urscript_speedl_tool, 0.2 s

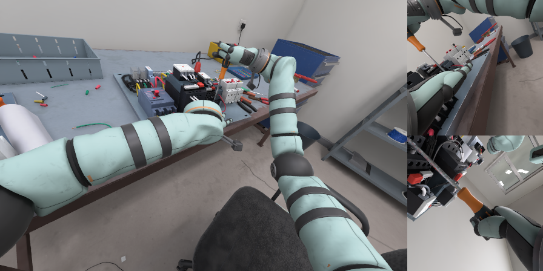R 60 88 500, -75 -4 66, -65 -16 -74, 0, tips 31 65 77, 15 33 53, 5 34 54. L 116 309 357, 25 94 23, -21 28 -94, 25, tips 47 -87 63, 22 -121 81, 3 -129 86. Base. Head -28 15. Camera 316, 16 65 74, 97 -24 0

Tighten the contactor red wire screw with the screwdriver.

speedl(in_tool([-0.009, -0.076, -0.022, 1.43, -0.24, -0.10]), a=5) # right
rq_move(255) # right
set_thumb([0.000, 0.000, 0.000]) # right
set_index([0.000, 0.000, 0.000]) # right
set_middle([0.000, 0.000, 0.000]) # right
speedl(in_tool([0.001, 0.001, -0.001, 0.00, 0.00, 0.00]), a=5) # left
rq_move(176) # left
set_thumb([0.000, 0.000, 0.000]) # left
set_index([0.000, 0.000, 0.000]) # left
set_middle([0.000, 0.000, 0.000]) # left
set_base([0.000, 0.000, 0.00])
set_head([0.00, 0.00])
